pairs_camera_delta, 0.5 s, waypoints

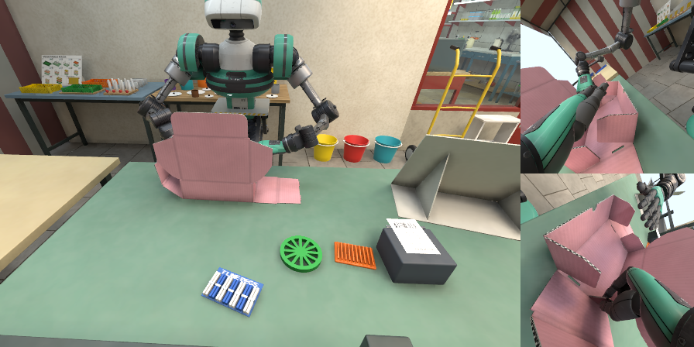R -264 16 857, -18 96 21, 98 19 -3, 0, tips 15 40 124, 16 53 125, 6 45 62, -10 43 56, -22 42 51. L -14 -36 902, -44 72 53, 89 42 18, 30, tips 57 -103 74, 27 -143 97, 4 -153 102, -17 -144 97, -40 -123 85. Base. Camera 1297, 1 -85 -53

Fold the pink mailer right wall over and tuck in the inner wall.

R: position x=-1 y=+3 z=+1 rotation rx=+0.3 ry=-0.1 rz=+0.1 grip=+1 thumb thumb_x=+3 thumb_y=+20 thumb_z=-8 index index_x=+4 index_y=-19 index_z=-8 middle middle_x=+0 middle_y=+0 middle_z=+0 ring ring_x=+0 ring_y=+0 ring_z=+0 little little_x=+0 little_y=+0 little_z=+0 | L: position x=-1 y=+40 z=+24 rotation rx=+0.9 ry=-0.1 rz=+0.2 grip=-1 thumb thumb_x=+0 thumb_y=+0 thumb_z=+0 index index_x=+0 index_y=+0 index_z=+0 middle middle_x=+0 middle_y=-1 middle_z=+0 ring ring_x=+0 ring_y=+0 ring_z=+0 | base forward=+0 left=+0 turn_left=+0.0
